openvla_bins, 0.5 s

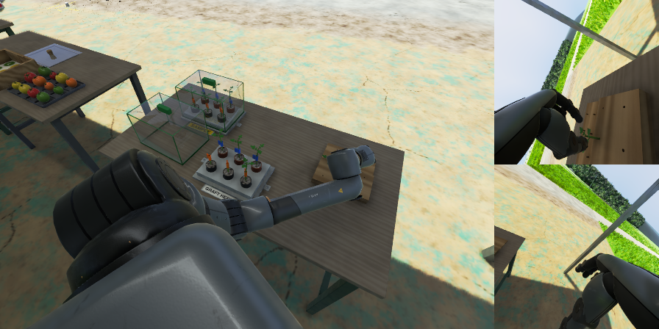R 551 102 80, 0 64 77, 78 -48 40, 96, tips 17 -13 122, 29 106 123, 6 107 125, -18 107 121. L 370 0 785, 7 14 99, -92 38 1, 13, tips 16 -25 124, 25 -67 125, 6 -44 75, -13 -40 67. Base. Head 52 50. Camera 1517, 0 -64 -77

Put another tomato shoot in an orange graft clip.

128 128 128 128 128 128 255 128 128 128 128 128 128 128 128 128 128 128 128 129 129 132 128 128 127 36 128 128 128 128 128 128 128 128 128 128 128 128 128 128 128 128 128
